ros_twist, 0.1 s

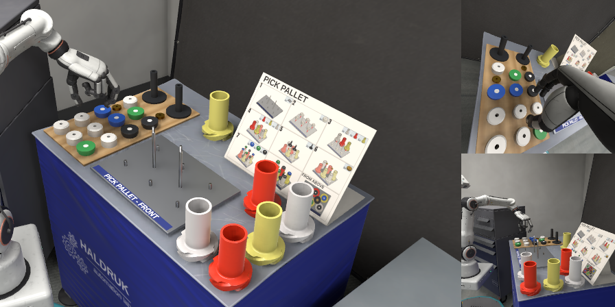R 429 409 140, 1 -1 -100, 96 -27 1, 67, tips 22 22 177, 34 111 178, 9 110 178, -14 57 94, -30 55 85. Base. Camera 166 -1123 1053, 36 72 -59, 91 -41 6

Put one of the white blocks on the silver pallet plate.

twist: {linear: {x: -0.005, y: 0.013, z: -0.155}, angular: {x: 0.00, y: 0.00, z: 0.00}}
gripper: {position: 0.067}
thumb: {thumb_x: 0.000, thumb_y: 0.000, thumb_z: 0.000}
index: {index_x: 0.000, index_y: 0.000, index_z: 0.000}
middle: {middle_x: 0.000, middle_y: 0.000, middle_z: 0.000}
ring: {ring_x: 0.000, ring_y: 0.000, ring_z: 0.000}
little: {little_x: 0.000, little_y: 0.000, little_z: 0.000}
cmd_vel: {linear: {x: 0.000, y: 0.000}, angular: {z: 0.00}}
